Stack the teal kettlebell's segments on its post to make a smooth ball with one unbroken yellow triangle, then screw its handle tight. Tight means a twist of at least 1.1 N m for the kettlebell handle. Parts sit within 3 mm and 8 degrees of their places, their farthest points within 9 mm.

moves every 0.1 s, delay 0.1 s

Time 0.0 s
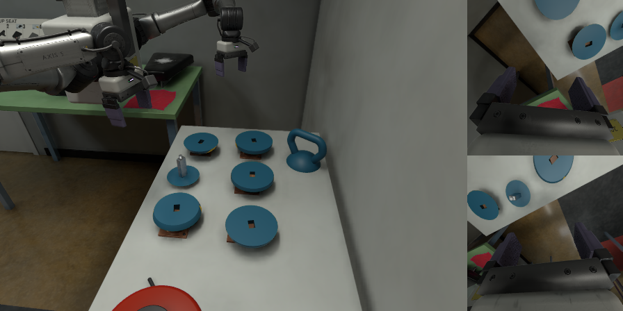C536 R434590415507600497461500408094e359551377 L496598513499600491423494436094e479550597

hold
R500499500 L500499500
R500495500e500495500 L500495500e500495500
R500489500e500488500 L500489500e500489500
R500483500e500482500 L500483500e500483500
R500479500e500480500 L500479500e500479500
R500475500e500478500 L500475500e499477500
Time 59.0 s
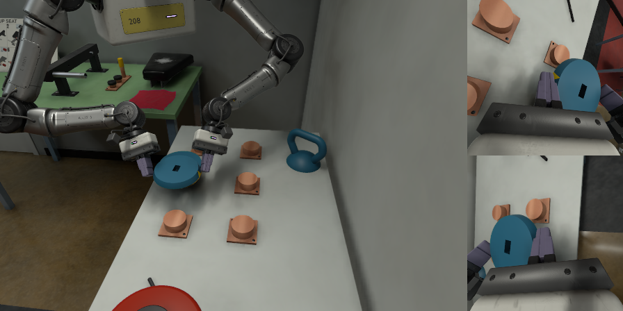C536 R438634410530569434406534493000e341599434 L477634414480570431406466492000e542576498

R506496552500516496500 L482496529499521504500
R507495550500516496500 L481496529499520504500
R507495541500513496500 L481495524499517504500
R508495530500510496500 L482496519499513505500
R508496515500505496500 L483496511500509505500
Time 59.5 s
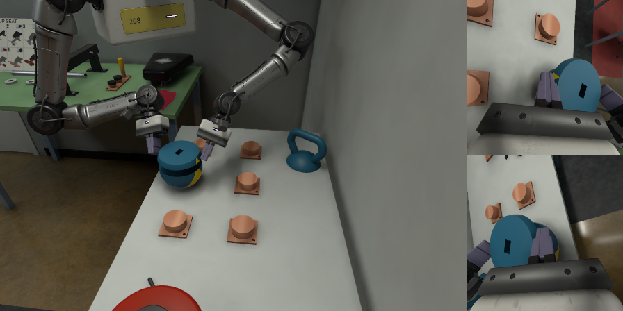C536 R436634436509568428408534520000e351612456 L475633427461570440408466521000e550567501

R508496505500502496500 L484496506
R508496499499500496500
hold
L486496504500503504500
hold
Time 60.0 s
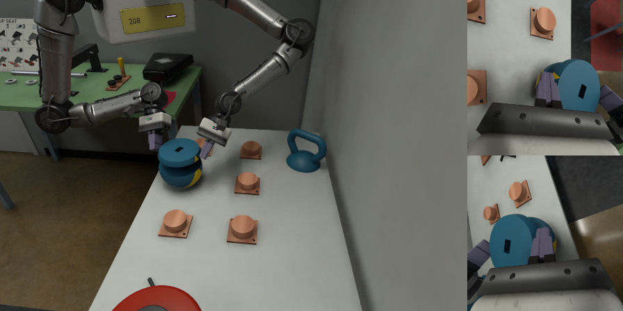C536 R436634439506569427409534525000e353614462 L474634428458570442409466524000e551565501

hold
hold
R507497497498498497500 L485498504499502505500
R506500497497498497500 L484502504498501505500
R506506497 L484507504498501505500
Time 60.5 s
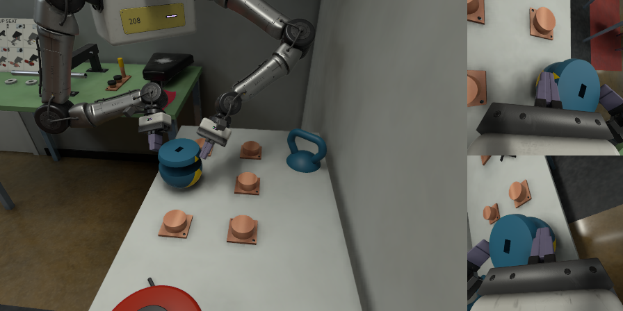C536 R436634439506568427409534524000e353614462 L474634429458569441410466525000e551565501

R507510497 L485511503499502505500
R509510497 L486511503
R509508496 L486509503
R509506497 L486506503
R508504497 L486504502
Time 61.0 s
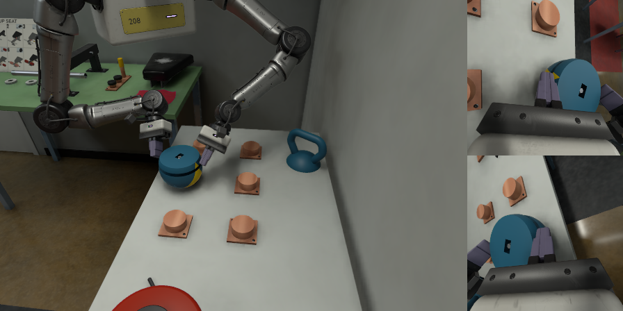C536 R435641439506568427409534524000e351614462 L474641429457568440410466526000e548572504

R506501498 L490501502
R503499499 L495499501
R502499499499499497500 L497499500
R500499500 L499500500
R499500500 L501501500
